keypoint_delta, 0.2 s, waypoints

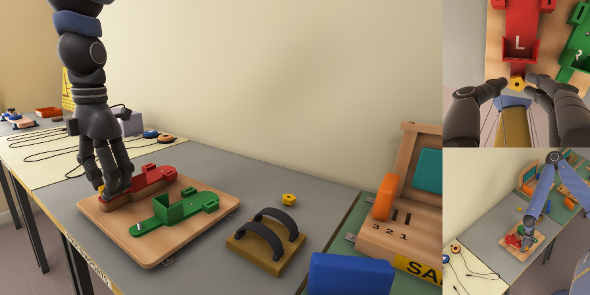R -247 252 469, -1 100 0, 83 1 -56, 34, tips 0 -29 177, 15 28 178, -15 28 178. Camera 1112, 0 34 94, 100 0 0

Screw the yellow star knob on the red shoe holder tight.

R500500500506500495494500505t500505500i500496500m500496500
